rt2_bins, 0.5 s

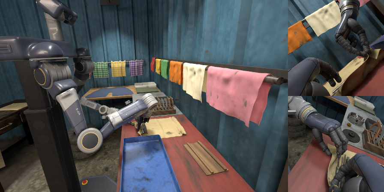R 415 -60 873, -25 3 -97, 11 99 1, 0, tips 16 42 123, 17 55 124, 7 45 63, -11 43 56, -22 42 51. L 394 52 850, 66 -24 -71, -66 25 -71, 31, tips 15 -23 124, 24 -70 125, 6 -70 125, -10 -40 66, -21 -39 59. Base. Camera 384 -801 1290, 9 95 -29, 99 -11 -5

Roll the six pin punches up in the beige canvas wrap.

0 128 128 128 128 128 128 255 128 128 128 128 128 128 128 128 128 128 128 128 128 128 128 133 126 128 128 128 128 172 128 128 128 128 128 128 128 128 128 128 128 128 128 128 128 128 128 128
